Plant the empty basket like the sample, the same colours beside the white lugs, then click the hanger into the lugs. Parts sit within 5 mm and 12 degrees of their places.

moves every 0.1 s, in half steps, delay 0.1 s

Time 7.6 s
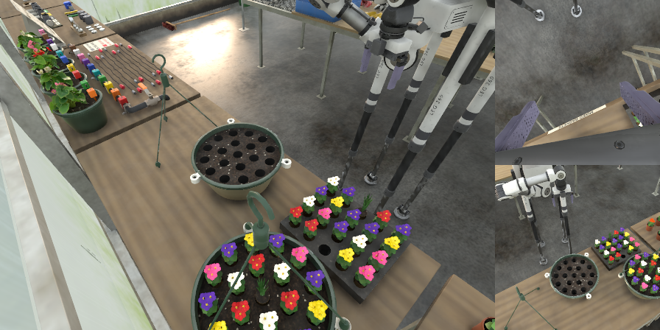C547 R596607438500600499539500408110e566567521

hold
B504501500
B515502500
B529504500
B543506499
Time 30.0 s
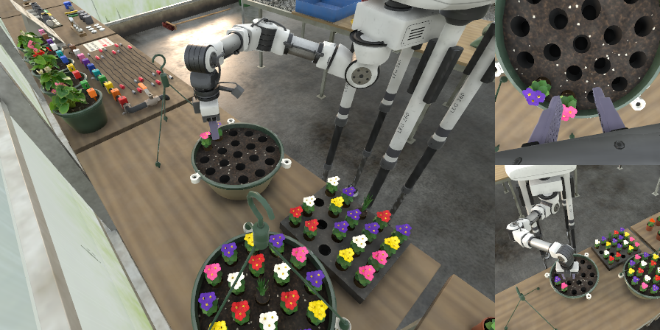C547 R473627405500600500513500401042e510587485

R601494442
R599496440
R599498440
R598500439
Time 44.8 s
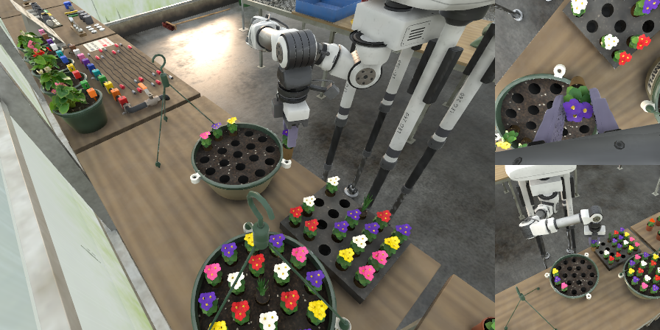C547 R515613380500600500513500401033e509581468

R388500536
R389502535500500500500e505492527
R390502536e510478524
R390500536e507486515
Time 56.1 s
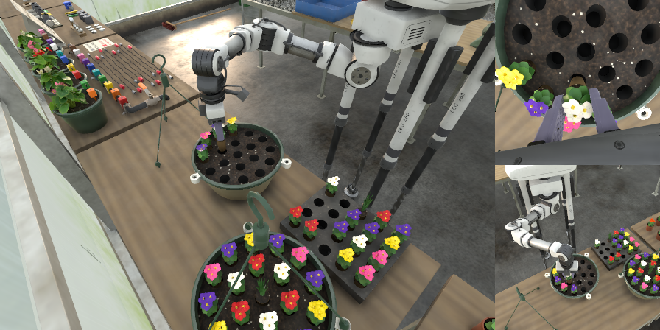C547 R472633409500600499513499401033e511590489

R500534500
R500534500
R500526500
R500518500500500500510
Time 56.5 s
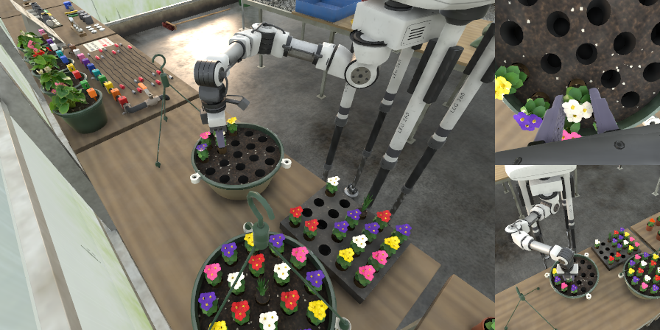C547 R471640410500600500513500401033e510593490

R500508500500500500506
hold
hold
hold
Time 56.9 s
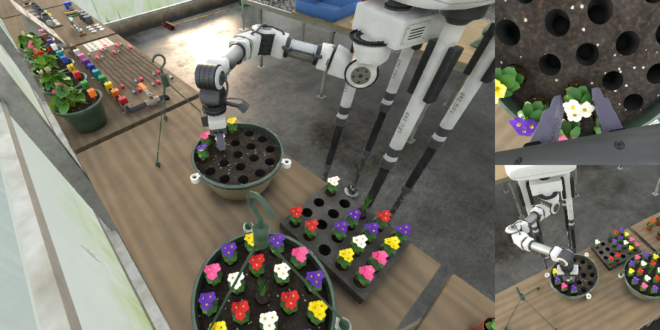C547 R471641410500600500513500401039e510594490

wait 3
R500488500
R501472499
R507448493
R518434484501500501503
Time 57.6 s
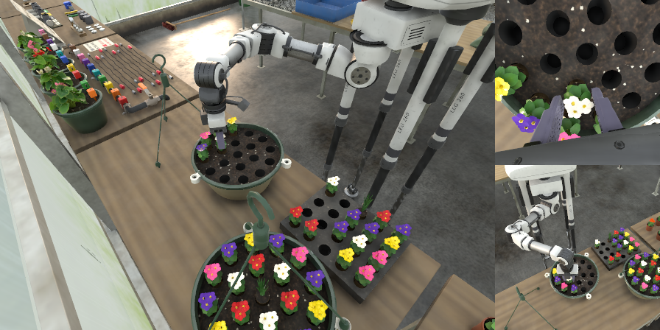C547 R472637409500600500513500401039e510591489

R545444462
R568464441
R582482426
R583490425
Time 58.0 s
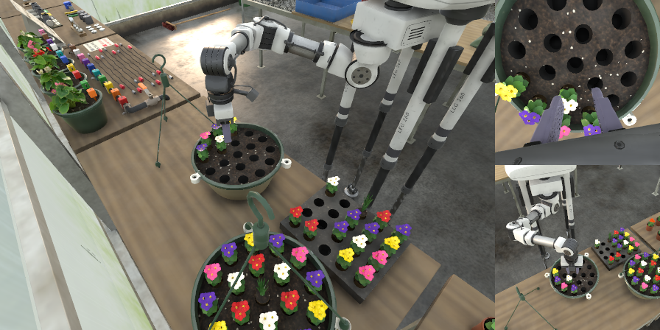C547 R482627400499600500513500401042e510585483

R585494426
R585496426
R585498426
R585500423
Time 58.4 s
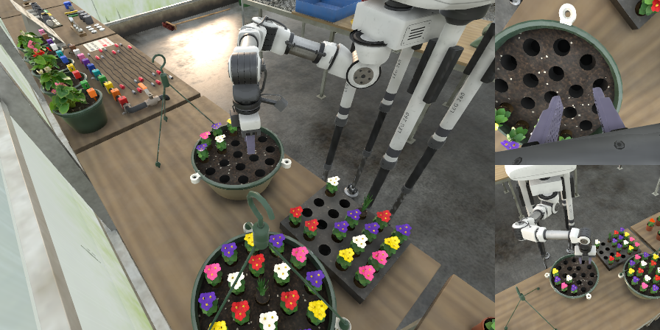C547 R499626385499600500513500401042e509582471

R583500425
R585500426
R585500426
R583502425
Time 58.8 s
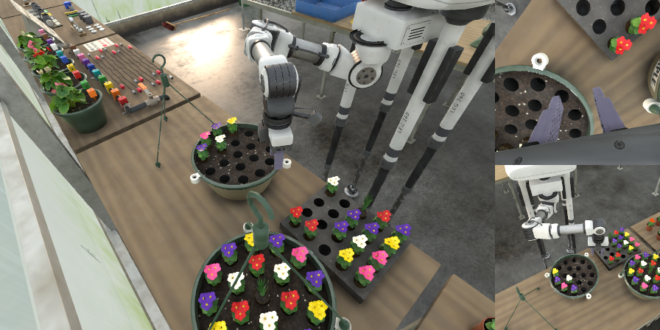C547 R516626369500600500513500401042e509580456

R583504425
R583508425
R583514425
R582526426
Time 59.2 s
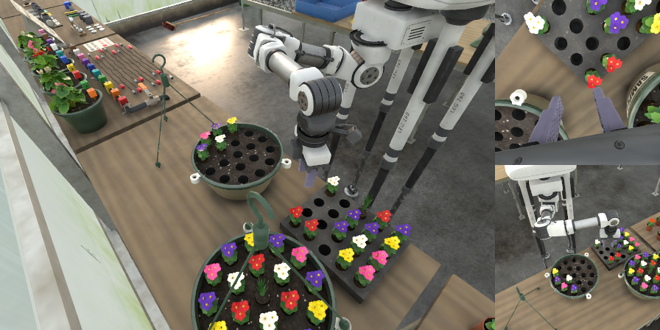C547 R533627353500600500513500401042e513579438

R578540431500500500500
R571554438
R554568452
R536574468
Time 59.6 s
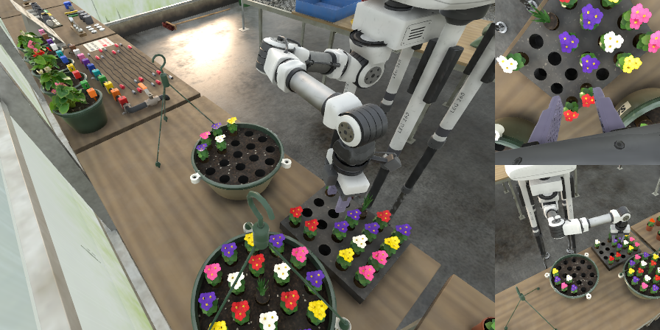C547 R549636340500600500513500401042e517583422

R518562484
R508542494
hold
R499506501
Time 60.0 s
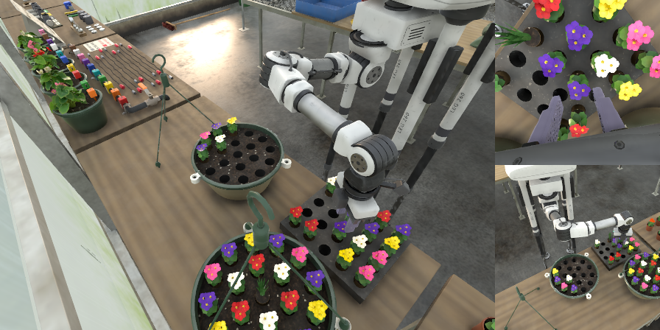C547 R552647336500600500513500401042e518587419

hold
hold
R500500500
hold
R500506500
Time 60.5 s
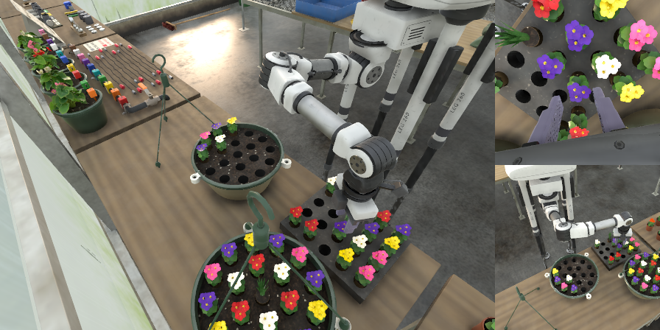C547 R552647336500600500513500401042e517588419

R500518497
R500534497501500499497
R501548499
R500548500
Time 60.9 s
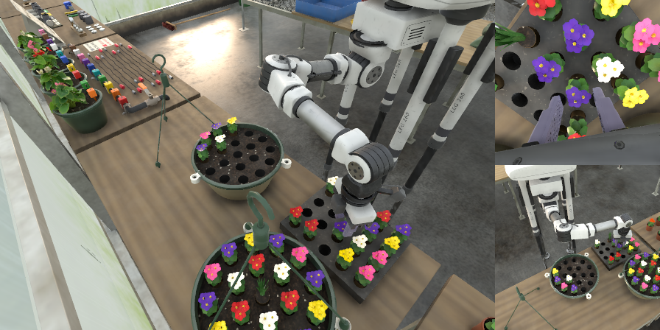C547 R552653336500600500513500401039e517591419

R500538500499500501497
R500522500
R500510500500500500497
hold
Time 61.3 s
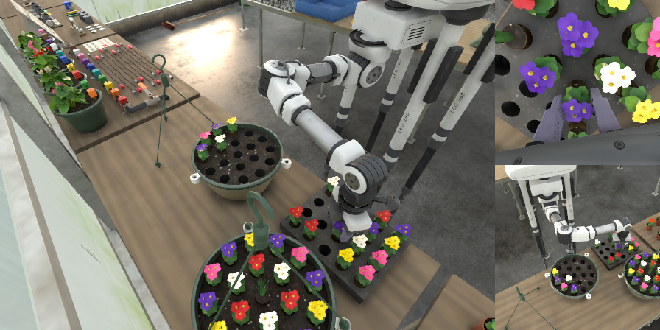C547 R552659336500600500513500401033e517593418

hold
R500488500
R500472500
R500444500
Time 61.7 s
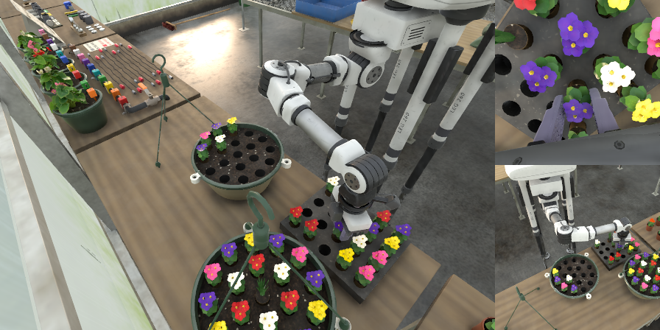C547 R552656336500600500513500401033e517592418

R499420501
R497398503
R493390507
R485392522
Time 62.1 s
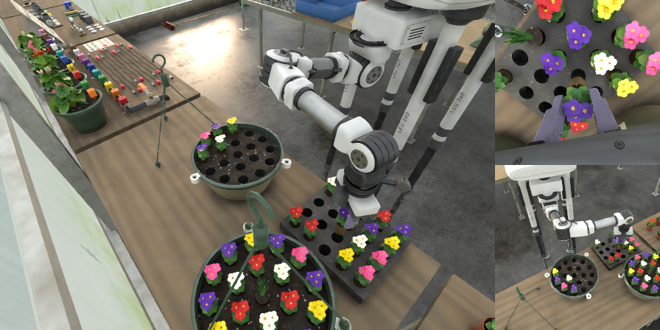C547 R551637337500600500513500401033e518583420

R474398539
R463412559e490454565
R455428573
R448448583
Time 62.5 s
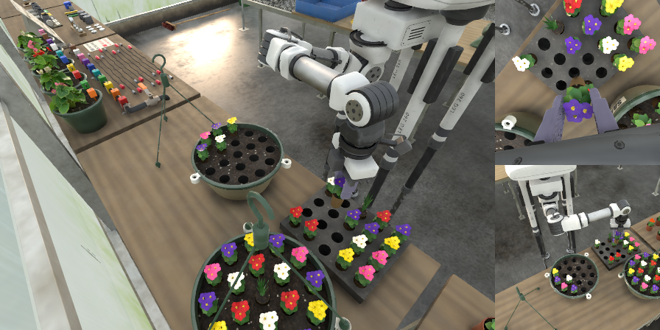C547 R545619348500600500513500401033e517574432

R442462589
R440478594
R440486597500500500500
R440494597
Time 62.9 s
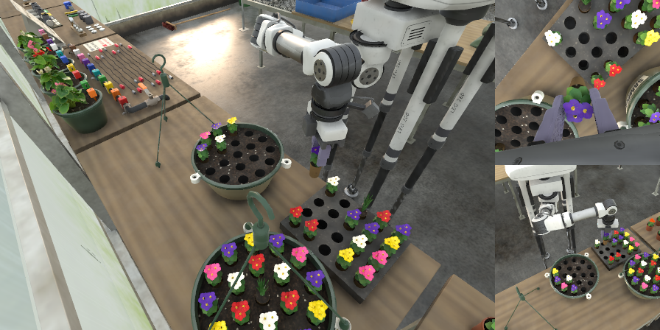C547 R533613367500600500513500401033e512573453

R440498597
R438500596
R438500596
R441500596
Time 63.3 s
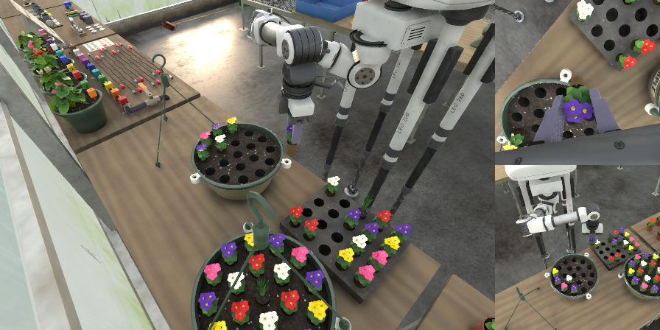C547 R521613387500600500513500401033e511577474

R441500596e513518596
R440500597e520516594
R438502596e536494596
R438502596e540494591
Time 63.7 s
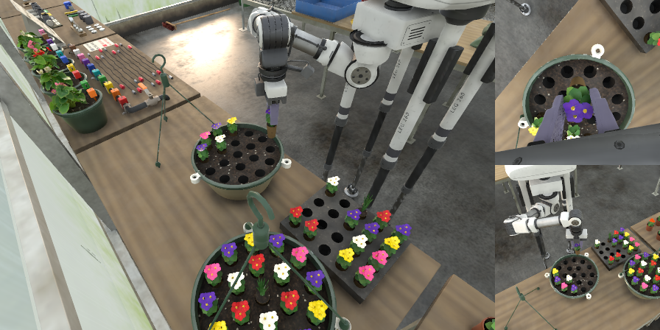C547 R509613407500600500513500401033e515580493

R440502594e535508581
R445504589e537504571
R451508580500500500500e542490563
R464506557e532490542
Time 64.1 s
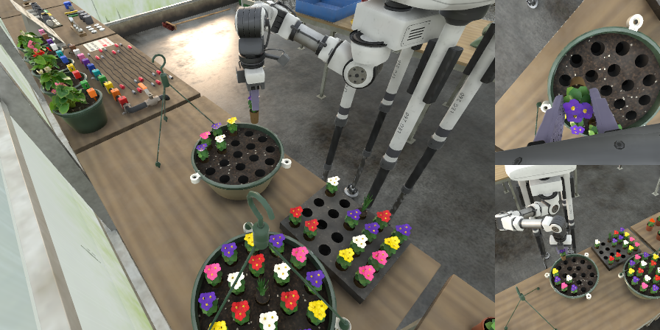C547 R497614425500600500513500401033e523580508

R478506534e516502524
R489506514
hold
hold
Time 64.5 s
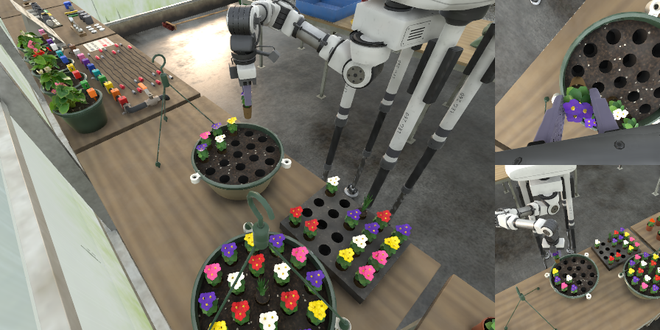C547 R494615430500600500513500401033e525580511

hold
R500512500
R501528499
R501554499
R501570499
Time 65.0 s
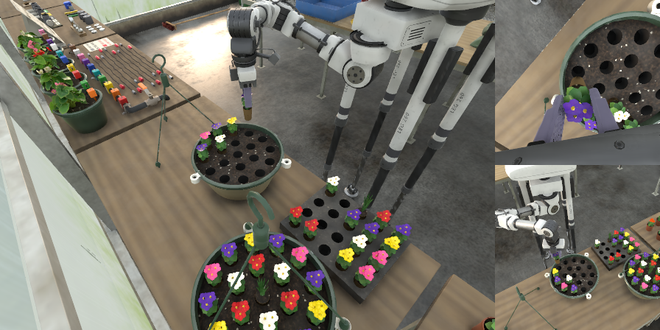C547 R494619430500600500513500401033e525583512

R501570499
R501558499
R500544500
R500538500
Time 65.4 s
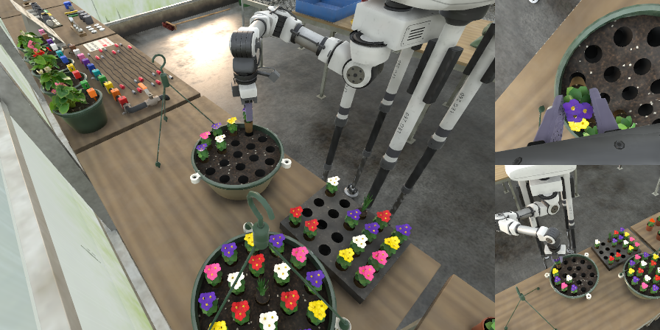C547 R495632430500600500513500401033e524589514

R500534500
R500534500
R500526500
R501518499500500500506
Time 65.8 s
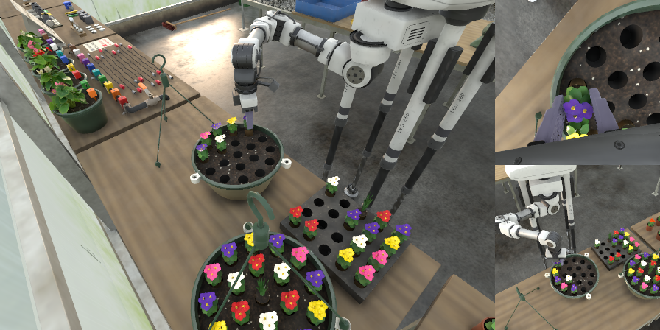C547 R494639430500600500513500401033e523592514

R500508500
hold
R500500500
hold
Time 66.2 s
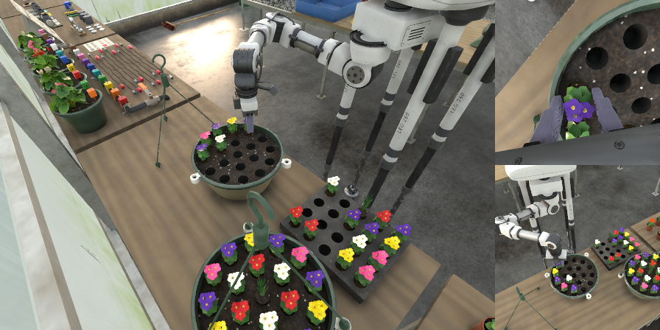C547 R494641430500600500513500401039e523593514

hold
hold
R500488500
R500472500
R503448491
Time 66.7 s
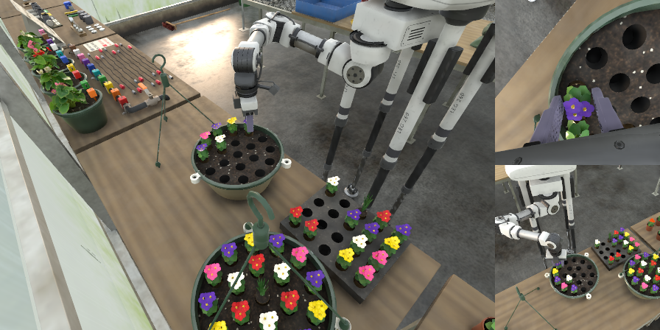C547 R494639430500600500513500401039e523591514

R508434477500500500503
R520442444
R532464415
R540482397
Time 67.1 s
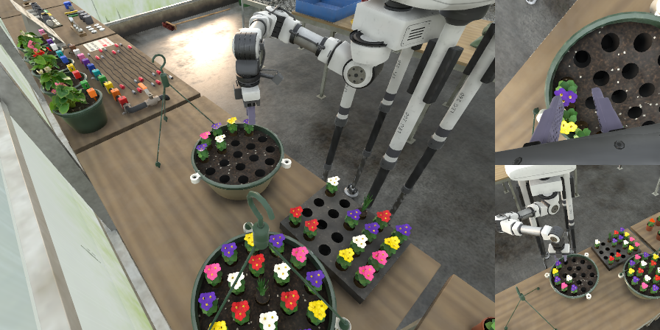C547 R498628420500600500513500401039e520585505

R540490395
R540494395
R540496392e473476401
R540498392e478478399
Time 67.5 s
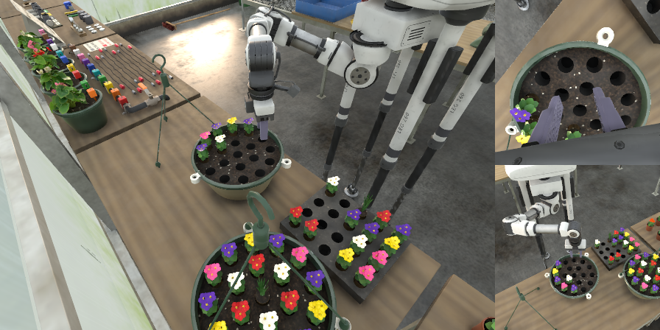C547 R506626398500600500513500401042e513580486

R540502392e483484397
R540504395
R540508395
R540516395
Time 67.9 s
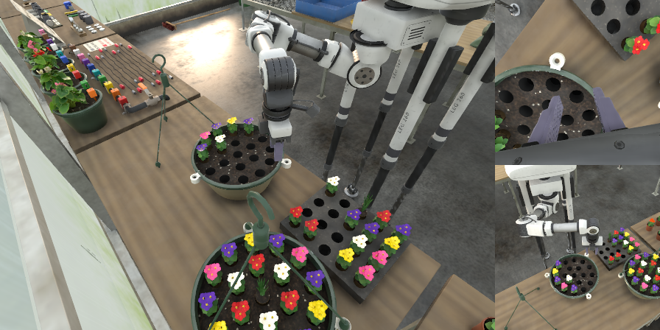C547 R514627376500600500513500401042e510577465

R539524396
R536538402500500500500
R534554410
R527570429
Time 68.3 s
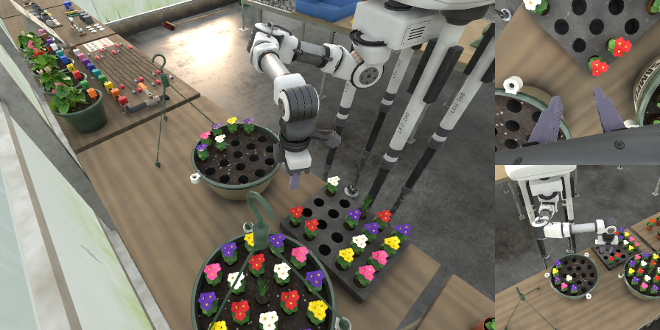C547 R522634355500600500513500401042e511580444

R519574452
R509562476
R503540491
R500520500
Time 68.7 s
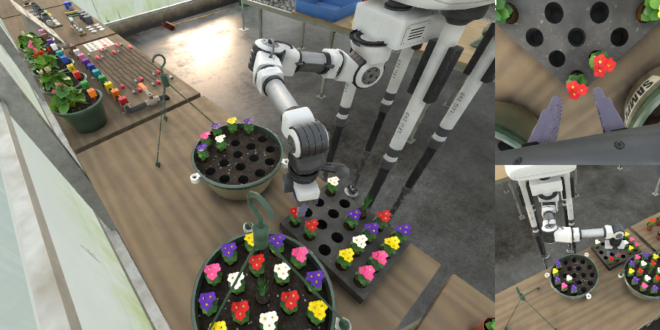C547 R524646348500600500513500401042e510587437

hold
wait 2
R500500500
R500502500
R500512503
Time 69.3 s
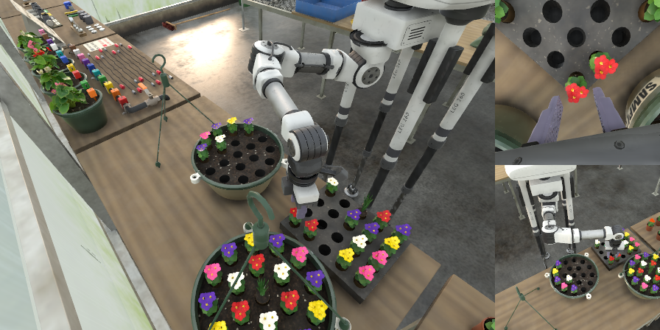C547 R524647348500600500513500401042e510587437

R499524504500500500497
R500540503
R500552500
R500546500
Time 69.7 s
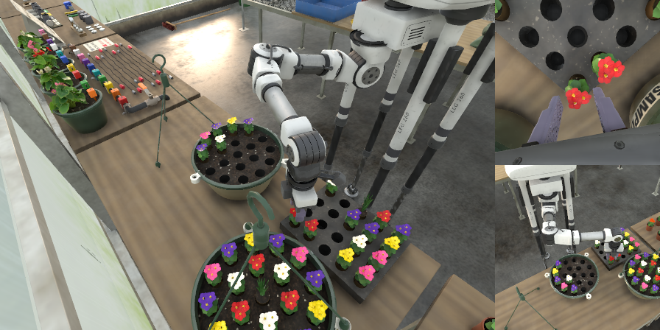C547 R524655349500600500513500401039e509590437

R500532500500500500497
R501516501
R500506500500500500497
hold
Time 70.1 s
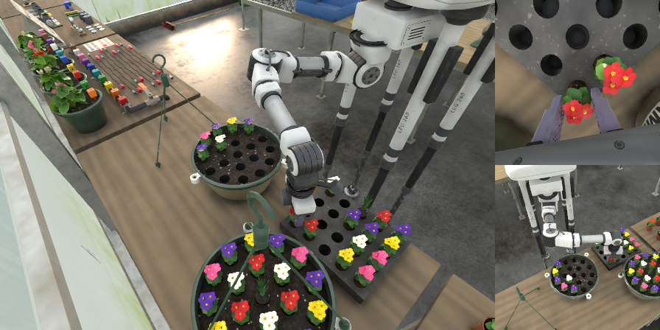C547 R524659349500600500513500401034e509593437

R500500500500500500497
hold
hold
R500500500500500500496
R500500500500500500509
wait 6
R500488500
R500472500
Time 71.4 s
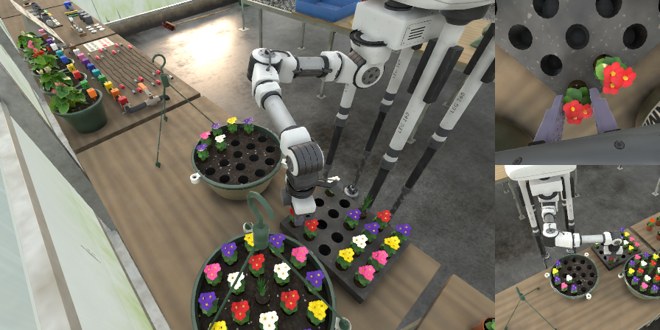C547 R524658349500600500513500401033e509592437

R499446499
R499426501
R497406503
R495396509
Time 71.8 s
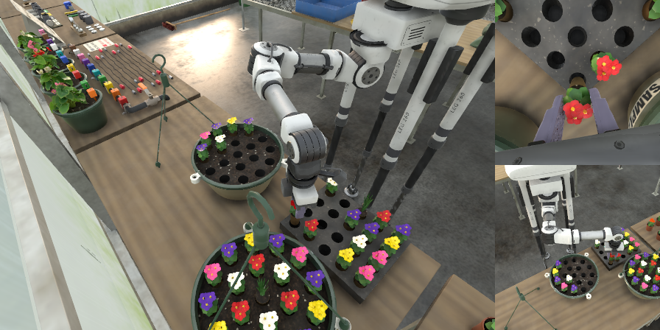C547 R524644349500600500512500401033e510586438

R488394519
R478400532
R468412550
R460426564
